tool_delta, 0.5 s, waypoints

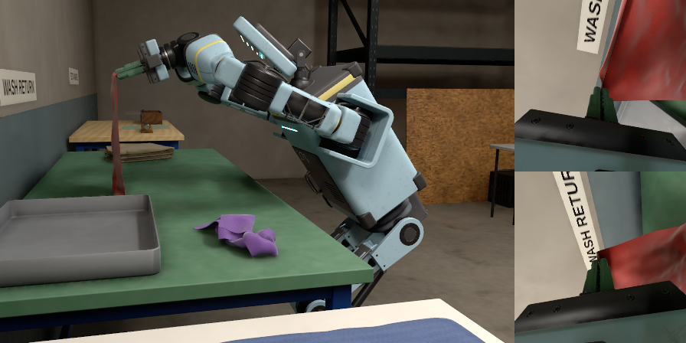R -432 -32 1638, -92 34 -21, 33 94 8, 3. L -376 -32 1411, -92 34 -21, 33 94 8, 3. Base. Camera 339, 0 17 99, 100 -1 0

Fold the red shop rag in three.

R501554464483499500498 L500554464482500500501 B500500500
